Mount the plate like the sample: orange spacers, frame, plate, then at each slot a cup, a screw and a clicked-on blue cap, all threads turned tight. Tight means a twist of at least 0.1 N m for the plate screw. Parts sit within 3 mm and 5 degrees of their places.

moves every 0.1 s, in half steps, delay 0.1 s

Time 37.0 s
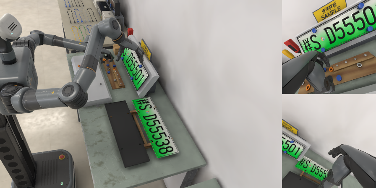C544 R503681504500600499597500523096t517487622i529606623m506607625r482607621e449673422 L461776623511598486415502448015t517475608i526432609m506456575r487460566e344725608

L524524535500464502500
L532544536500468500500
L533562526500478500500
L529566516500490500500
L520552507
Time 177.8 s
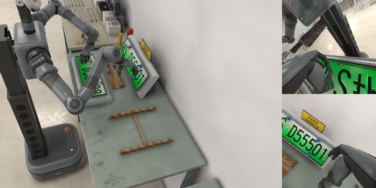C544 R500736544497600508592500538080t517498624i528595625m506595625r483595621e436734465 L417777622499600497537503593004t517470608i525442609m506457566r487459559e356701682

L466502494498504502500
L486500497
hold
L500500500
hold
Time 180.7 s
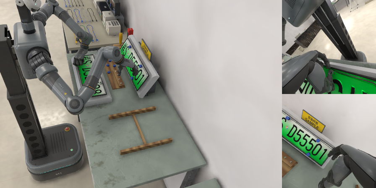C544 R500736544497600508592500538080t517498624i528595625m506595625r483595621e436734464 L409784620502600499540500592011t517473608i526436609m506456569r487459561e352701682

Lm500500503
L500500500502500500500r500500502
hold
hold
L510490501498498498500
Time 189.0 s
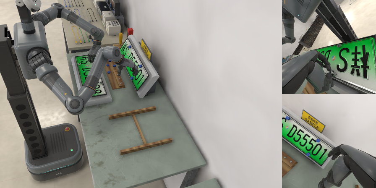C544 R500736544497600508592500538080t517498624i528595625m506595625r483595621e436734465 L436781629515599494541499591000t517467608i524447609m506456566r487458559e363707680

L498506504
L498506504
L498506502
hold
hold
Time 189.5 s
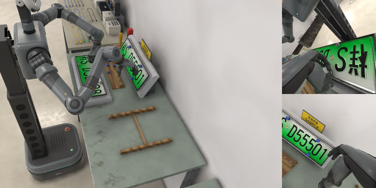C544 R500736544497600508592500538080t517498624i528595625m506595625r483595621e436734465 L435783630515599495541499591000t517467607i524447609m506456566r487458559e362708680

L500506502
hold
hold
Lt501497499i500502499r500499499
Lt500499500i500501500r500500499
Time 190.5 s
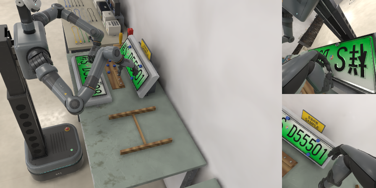C544 R500736544497600508592500538080t517498624i528595625m506595625r483595621e436734465 L435783630515599495541499591001t517469607i525446608m506456566r487459559e362708680

Lt501505500i501490501m500500505r500501504
Lt501503500i501490501m500500506r500501505
Lt500499500i500496500m500500506r500500505
Lt500497500i500501500m500500504r500500504
Lm500500503
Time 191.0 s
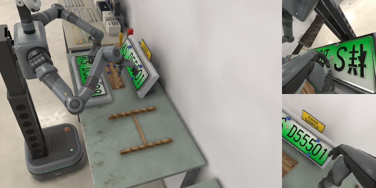C544 R500736544497600508592500538080t517498624i528595625m506595625r483595621e436734465 L435784630515599494541499591011t517473607i526435609m506456572r487460564e362708680

Lt500498500
hold
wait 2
L500488500
L500480500498500500500t500503500i500497500
L500482500494500502500
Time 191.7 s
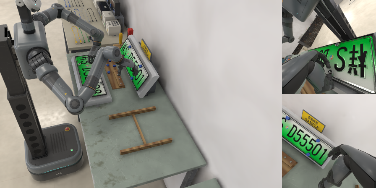C544 R500736544497600508592500538080t517498624i528595625m506595625r483595621e436734465 L435783630515599494541499591007t517470607i525437609m506456574r487460566e362708680

L500492502490500505500
L502498502490500505500
L502498500492500504500
hold
hold
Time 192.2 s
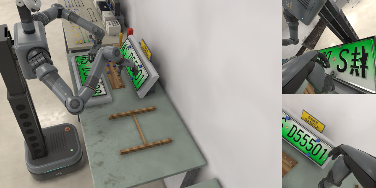C544 R500736544497600508592500538080t517498624i528595625m506595625r483595621e436734465 L435780630512598487540507591011t517473607i526434609m506456574r487460566e363708680

hold
hold
hold
L500510500
L500518498e506502498
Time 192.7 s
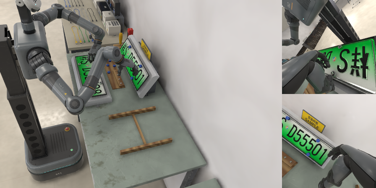C544 R500736544497600508592500538080t517498624i528595625m506595625r483595621e436734465 L435780630512598487540507591011t517473607i526434609m506456574r487460566e363708680

L500518498
L500512498
L498510498
L500508500
hold
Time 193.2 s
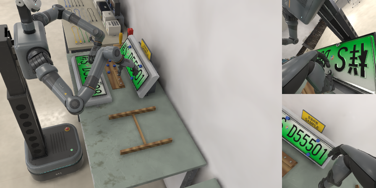C544 R500736544497600508592500538080t517498624i528595625m506595625r483595621e436734465 L435784630512598487540507591011t517473607i526434609m506456574r487460566e364709680

hold
Lt500498500i500502500
Lt500495500i499505500
hold
Li499505500
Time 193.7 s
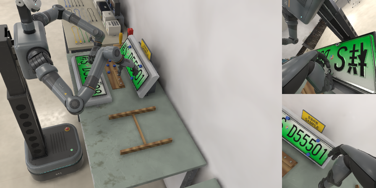C544 R500736544497600508592500538080t517498624i528595625m506595625r483595621e436734465 L436785630512598487540507591009t517472607i526436609m506456574r487460566e364710679

Lt500502500i499505500
Lt501501499i500501499
Lt501498498i500502498m500500497r500500497
Lt501497499i500500499
Lt500496499i500503499m500500497r500500497
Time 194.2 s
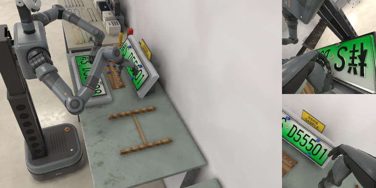C544 R500736544497600508592500538080t517498624i528595625m506595625r483595621e436734465 L436785630512598487540507591005t518470607i525440608m506456573r487460565e364710679

Lt500497500m500500497r500500497
Lm500500497r500500497
Lm500500497r500500497
L500498500t501496499m500500497r500499497
L500496502m500500497
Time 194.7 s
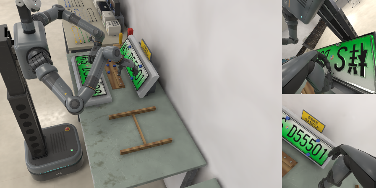C544 R500736544497600508592500538080t517498624i528595625m506595625r483595621e436734465 L435784630512598487540507591005t517470607i525440608m506456568r487460560e364710680

L498498506
L497500510
L498502508
L500504506
Li499505498m500499499r500499499
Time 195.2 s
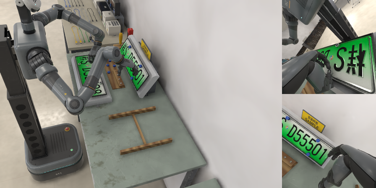C544 R500736544497600508592500538080t517498624i528595625m506595625r483595621e436734465 L435784631512598487540507591004t517468607i525439609m506456566r487459559e363709680

hold
Lt500498500
hold
hold
Lt500499500i500503499
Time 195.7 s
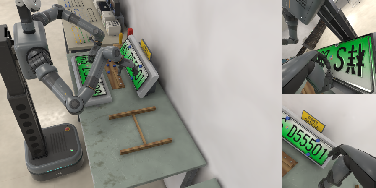C544 R500736544497600508592500538080t517498624i528595625m506595625r483595621e436734465 L435784631512598487540507591004t517468607i525439609m506455565r487458558e363709680

Lt500500499i500500499
Lt500501500i500499500
Lt500502500i500498500
Lt500503500i500498500
Lt500503500i500498500
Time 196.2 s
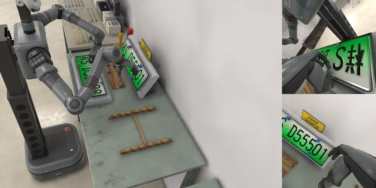C544 R500736544497600508592500538080t517498624i528595625m506595625r483595621e436734465 L435784632512598487540507591006t517469607i525437609m506455565r487458558e363709680

Li500498500
Lm500501503r500501503
Lt500501501m500500505r500501505
Lm500501507r500502506
Lm500500506r500501505
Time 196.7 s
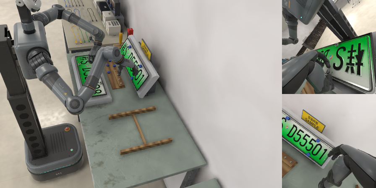C544 R500736544497600508592500538080t517498624i528595625m506595625r483595621e436734465 L435784631512598487540507591009t517472607i526435609m506456569r487459561e363709680

Lm500500505r500500504
hold
L500500498
L500500496r500500501
L500500496
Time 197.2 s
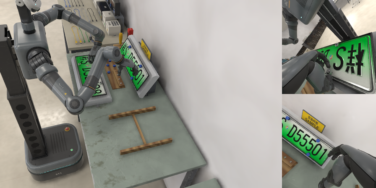C544 R500736544497600508592500538080t517498624i528595625m506595625r483595621e436734465 L435784631512598487540507591010t517472608i526435609m506456575r487459566e363709680

L502500496
L502500494
L500500494
L500500496
L500500498
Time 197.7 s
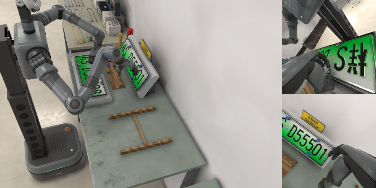C544 R500736544497600508592500538080t517498624i528595625m506595625r483595621e436734465 L436785630512598487540507591010t517472608i526435609m506456575r487459567e364710679

L500500498
Lt501498500i500503500
Lt501495500i500505500
Li499505500
L500500500t500502500
Lt500500499i500501499m500500499r500500499
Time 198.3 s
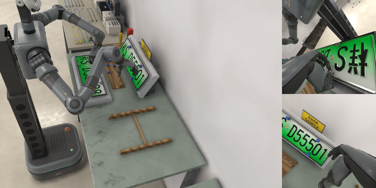C544 R500736544497600508592500538080t517498624i528595625m506595625r483595621e436734465 L436785630512598487540507591005t517469608i525439610m506456575r487459567e364710679

Lt500498498i500502498m500500497r500500497
Lt500498499i500500499
Lt500498499i500502499m500500497r500500497
Lm500500497r500500497
hold
Lt501498500
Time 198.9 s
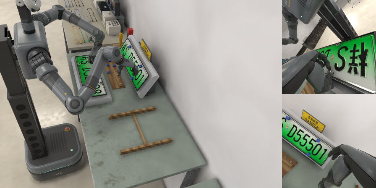C544 R500736544497600508592500538080t517498624i528595625m506595625r483595621e436734465 L436785630512598487540507591005t517470607i525440608m506456571r487459563e364710679

hold
L500498500
L500496502
L498496508
L497498512
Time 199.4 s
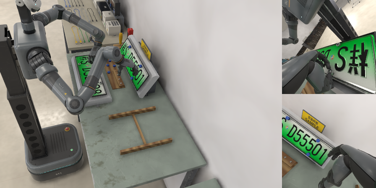C544 R500736544497600508592500538080t517498624i528595625m506595625r483595621e436734465 L436784630512598487540507591005t517469607i525440608m506456569r487459562e364710679

L497502510
L500506508i500503499
Lm500500499
Lt500499500i500504499r500499499
Lt500498499m500500498
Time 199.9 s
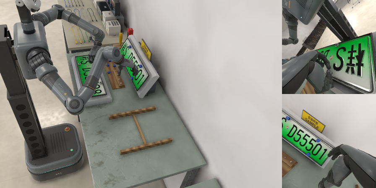C544 R500736544497600508592499538080t517498624i528595625m506595625r483595621e436734465 L435784631512598487541507591004t518468607i525439609m506456569r487459562e363710680

Li500505498r500499498
Lm500500498
Lm500500498r500500498
Li499504498m500500499r500500499
Lt500499500i500501500m500500501r500500501
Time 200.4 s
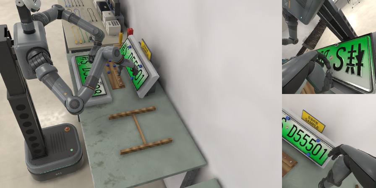C544 R500736544497600508592500538080t517498624i528595625m506595625r483595621e436734465 L435784631512598487541507591004t517468607i525439609m506456567r487458559e363710680

Lt500501500i500499500r500500501
Lt500502500
Lt500503500i500498500
Lt500503500i500498500
hold
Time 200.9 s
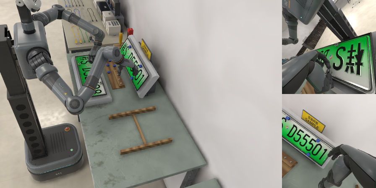C544 R500736544497600508592500538080t517498624i528595625m506595625r483595621e436734465 L435785632512598487540507591006t517469607i525437610m506456567r487458560e363710680

Li500498499
hold
Li500499500m500500501r500500501
Lm500500504r500501504
Lt500501501m500500505r500501505
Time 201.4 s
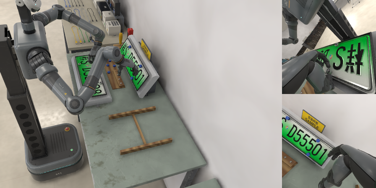C544 R500736544497600508592500538080t517498624i528595625m506595625r483595621e436734465 L435785632512598487540507591009t517471607i526434609m506456568r487458560e363710680

Li500501500m500500505r500501505
Lm500500504
L500500496
L500500494r500500501
L500500494
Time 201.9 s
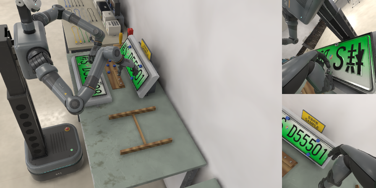C544 R500736544497600508592500538080t517498624i528595625m506595625r483595621e436734465 L435785631512598487540507591010t517472608i526435609m506456574r487460566e363710680

L500500494
L500500494
L502500494
hold
L500500496
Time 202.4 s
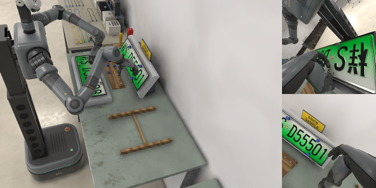C544 R500736544497600508592500538080t517498624i528595625m506595625r483595621e436734465 L436785630512598487540507591010t517472608i526435609m506456575r487460567e364710679

Lt500498500i500503500
Lt500495500i499505500
Li499505500
Lt500501499i500501499
Lt501499498i500501498m500500499r500500499
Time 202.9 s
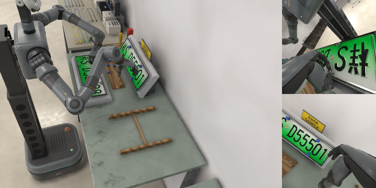C544 R500736544497600508592500538080t517498624i528595625m506595625r483595621e436734465 L436785629512598487540507591005t517470608i525440610m506456575r487460567e364710679

Lt501498498i500502498m500500497r500500497
hold
Lt501497499i500503499m500500497r500500497
Lm500500497r500500497
Lt500497500i500502500m500500497r500500497
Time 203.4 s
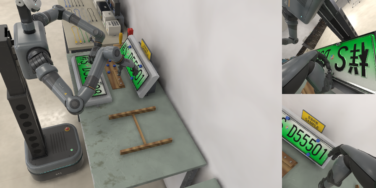C544 R500736544497600508592500538080t517498624i528595625m506595625r483595621e436734465 L436785629512598487540507591005t517470607i525440608m506456571r487460563e364710679

Lt500498500i500501500m500500497
Lr500499499
L500498500
L500496500
L500496504
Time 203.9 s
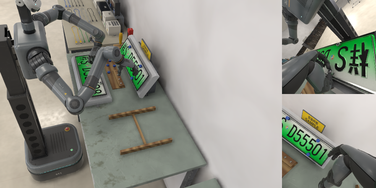C544 R500736544497600508592500538080t517498624i528595625m506595625r483595621e436734465 L436784629512598487540507591005t517470607i525440608m506456568r487459560e364710679

L498498508
L497500510i500502500m500500501r500500501
L497500510
L500502508
L502504506t500499500
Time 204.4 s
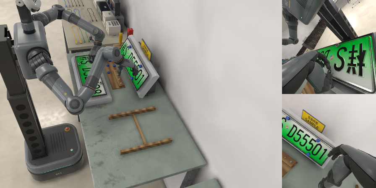C544 R500736544497600508592500538080t517498624i528595625m506595625r483595621e436734465 L435784631512598487541507591004t517469607i525440609m506456568r487459561e363710680

L502504504
Li500504498r500500499
Lt501498499m500500499
Lm500500498r500500498
Li500505498
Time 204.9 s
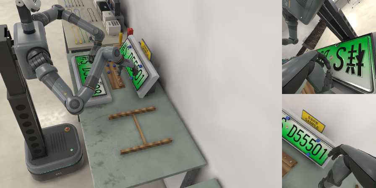C544 R500736544497600508592500538080t517498624i528595625m506595625r483595621e436734465 L435784631512598487541507591004t517468607i525439609m506456568r487459560e363710680

Lt500498499m500500498r500499498
Li500504498
Lt500499500i500501500m500500501r500500501
Lt500501500i500499500m500500501
Lt500502500
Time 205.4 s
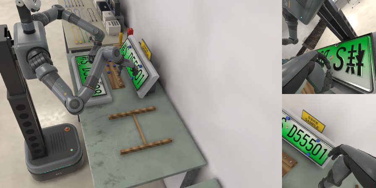C544 R500736544497600508592500538080t517498624i528595625m506595625r483595621e436734465 L435784631512598487541507591004t517468607i525439610m506456567r487458559e363710680

Lt500503500i500498500
Lt500503500i500498500
Li500498499
Li500498499
Li500499500
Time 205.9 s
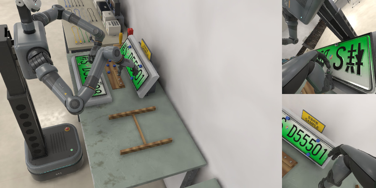C544 R500736544497600508592500538080t517498624i528595625m506595625r483595621e436734465 L435784632512598487540507591008t517471607i525436610m506456567r487458560e363710680

Li500499500m500500503r500501503
Lt500501501m500500505r500501505
Lm500500506r500501505
Lm500500505
L500500498r500500502
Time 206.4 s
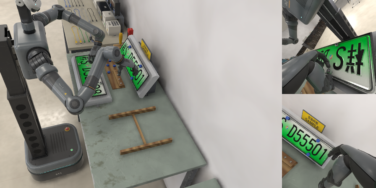C544 R500736544497600508592500538080t517498624i528595625m506595625r483595621e436734465 L435784631512598487540507591010t517472608i526435609m506456572r487460565e363710680

hold
L500500496
L500500494
L500500494
L500500494
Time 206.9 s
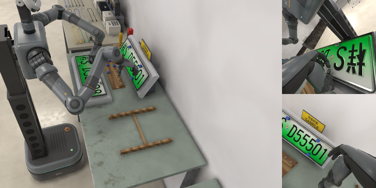C544 R500736544497600508592500538080t517498624i528595625m506595625r483595621e436734465 L436785630512598487540507591010t517472608i526435609m506456574r487459566e363710679

hold
L500500496
Lt500497500i500503500
L500500498t500495500i499505500
hold
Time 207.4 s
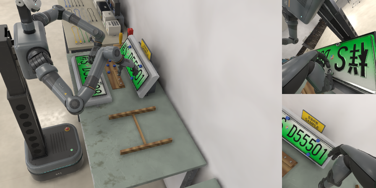C544 R500736544497600508592500538080t517498624i528595625m506595625r483595621e436734465 L436785629512598487540507591008t517471608i525436609m506456574r487459566e364710679

Lt500502500i499505500
L500500498t501501499i500501499
Lt501499498i500502498m500500498r500500498
Li500500499m500500497r500500497
Lt500497500i500501500m500500497
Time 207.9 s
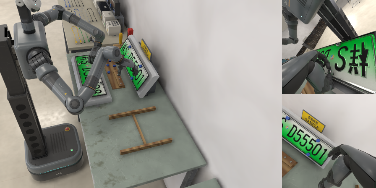C544 R500736544497600508592500538080t517498624i528595625m506595625r483595621e436734465 L436785629512598487540507591006t517471607i525440608m506456573r487459565e364710679

Lt500498500m500500497r500500497
Lm500500497
Li500502500
hold
Lt500498500
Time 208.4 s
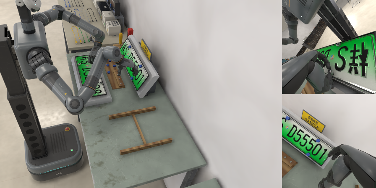C544 R500736544497600508592500538080t517498624i528595625m506595625r483595621e436734465 L436785629512598487540507591005t517470607i525440609m506456569r487459562e364710679

Lt500499500i500501500
Lt500500499i500499500
Lt500501500
L500502500t500502500i500498500
Lt500503500i500497500
hold
Lt500501500i500497500m500500501r500500501
Lt500499500m500500504r500500503
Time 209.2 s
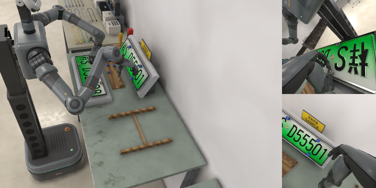C544 R500736544497600508592500538080t517498624i528595625m506595625r483595621e436734465 L436785629512598487540507591010t517473607i525437609m506456569r487459562e364711679

Lm500500505r500500504
hold
Lm500500502r500500502
Lm500500501
hold
L504494498
L510486495500496500500
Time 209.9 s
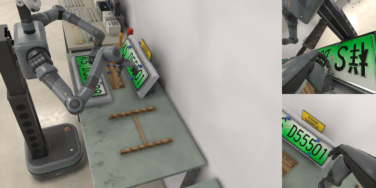C544 R500736544497600508592500538080t517498624i528595625m506595625r483595621e436734465 L436785629512598487540507591010t517472607i526436609m506456574r487460566e364711679

L531486484500490500500e522492495
L556492469500482500500e539504488
L577498458500476500500e551516481
L585500453500474500500e553518477
L587500453500472498500e558516473
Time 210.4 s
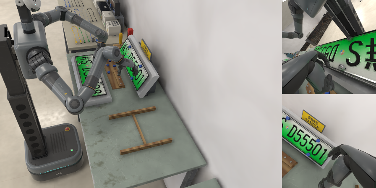C544 R500736544497600508592500538080t517498624i528595625m506595625r483595621e436734464 L447783623513598488529508595010t517472607i526436609m506456574r487460566e371711677

L587500453500472498500e558514469
L587498453500472498500e558512465
L587498451500472498500e556508463
L579508459500474498500
L566522472500480498500
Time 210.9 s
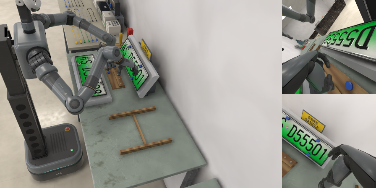C544 R500736544497600508592500538080t517498624i528595625m506595625r483595621e436734464 L471782610516598492504508600010t517472607i526436609m506456574r487460566e388715668

L547526487500488498500
L524524497
L508518502
hold
hold
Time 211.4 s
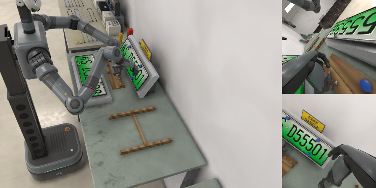C544 R500736544497600508592500538080t517498624i528595625m506595625r483595621e436734465 L481788606517598493494508600010t517472607i526436609m506456574r487460566e395719661

hold
hold
hold
L506510508
L511518517
L515524519
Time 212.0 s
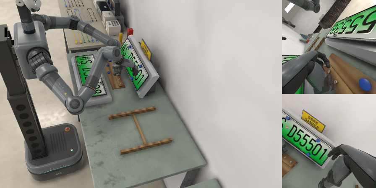C544 R500736544497600508592500538080t517498624i528595625m506595625r483595621e436734465 L482789607517598493494508600010t517472607i526436609m506456574r487460566e395720660

L515526517
L509522513
L504516506
L500514502
L498512500
